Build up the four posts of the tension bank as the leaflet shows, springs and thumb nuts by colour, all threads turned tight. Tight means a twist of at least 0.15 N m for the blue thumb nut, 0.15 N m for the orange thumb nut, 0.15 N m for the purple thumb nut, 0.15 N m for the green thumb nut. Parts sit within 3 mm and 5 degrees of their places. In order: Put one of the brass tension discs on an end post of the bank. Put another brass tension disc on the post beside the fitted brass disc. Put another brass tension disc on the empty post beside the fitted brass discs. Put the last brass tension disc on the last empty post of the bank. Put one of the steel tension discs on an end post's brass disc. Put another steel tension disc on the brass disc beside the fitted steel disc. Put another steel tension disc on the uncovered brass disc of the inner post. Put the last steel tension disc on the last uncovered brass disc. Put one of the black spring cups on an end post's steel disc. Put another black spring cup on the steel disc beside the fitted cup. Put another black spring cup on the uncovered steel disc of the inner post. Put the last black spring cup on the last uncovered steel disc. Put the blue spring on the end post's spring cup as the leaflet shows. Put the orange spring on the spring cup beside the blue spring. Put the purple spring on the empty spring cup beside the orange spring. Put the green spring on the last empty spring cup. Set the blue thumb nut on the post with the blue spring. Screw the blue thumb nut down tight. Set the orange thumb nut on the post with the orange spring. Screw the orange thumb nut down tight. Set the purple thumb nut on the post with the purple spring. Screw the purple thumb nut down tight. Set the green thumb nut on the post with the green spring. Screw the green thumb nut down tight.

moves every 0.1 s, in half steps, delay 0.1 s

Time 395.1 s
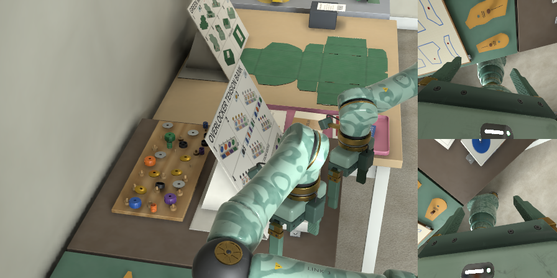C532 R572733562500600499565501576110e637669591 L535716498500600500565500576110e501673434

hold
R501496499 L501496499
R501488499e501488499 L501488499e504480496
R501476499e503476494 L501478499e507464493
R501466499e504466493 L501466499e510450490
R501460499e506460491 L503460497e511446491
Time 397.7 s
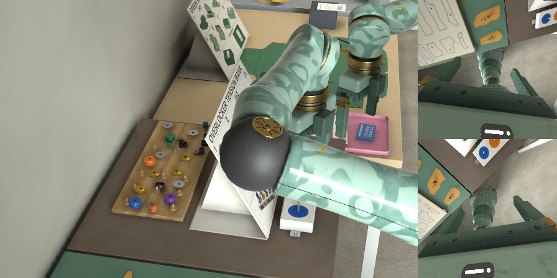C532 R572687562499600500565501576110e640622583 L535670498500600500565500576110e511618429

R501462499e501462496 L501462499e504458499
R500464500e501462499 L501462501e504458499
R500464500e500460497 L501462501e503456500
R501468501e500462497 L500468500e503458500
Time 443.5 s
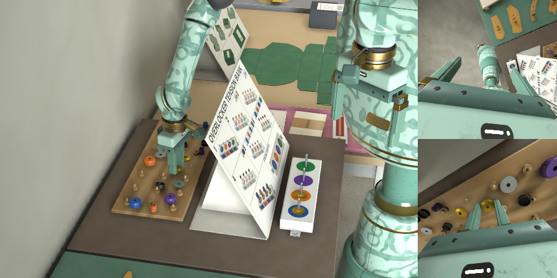C532 R472765634500600500457500410031e501652667 L561657505500600500433500575110e627599474

R490452403
R487464379
R488476365
R492480363500500502500
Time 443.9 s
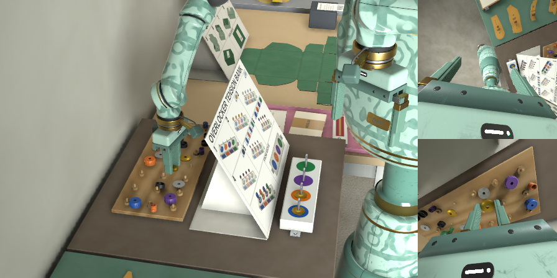C532 R470755616501600500457500410031e498650660 L561657506500600499433500575110e627599474

R494484365e486514399
R498486366e493512391
R504488364
R512488364
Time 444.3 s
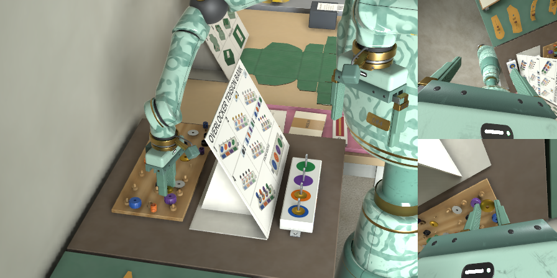C532 R469752588500600500457500410031e495654639 L561657506500600499433500575110e627599474

R526486369500500502500
R544484376
R569480392
R592474411e511486445
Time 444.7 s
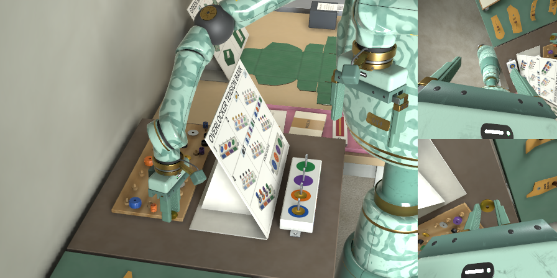C532 R474749560500600500457500410031e499657617 L561658505500600499433500575110e627599474

R614470441e500476470
R624468465
R629466486
R628464502
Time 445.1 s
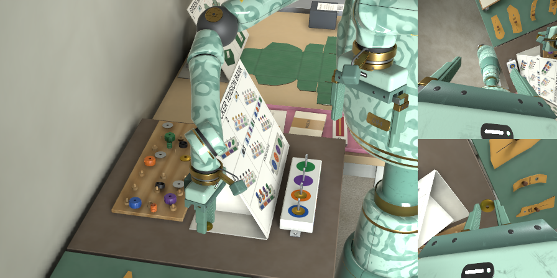C532 R500742545499600500457499410031e500652609 L561657505500600500433500575110e627599474

R620472533
R610484565
R594498594
R581506611
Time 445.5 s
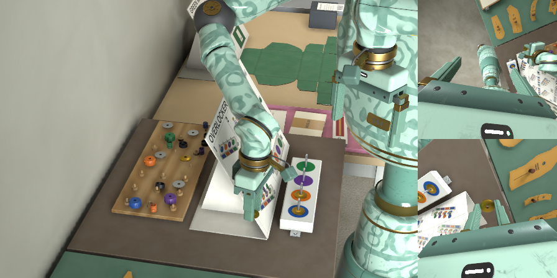C532 R521738551499600500457499410031e498650611 L561658505500600500433500575110e627599474

R571514621
R567518622e492516566
R563522624e498522568
R561524624e504528572
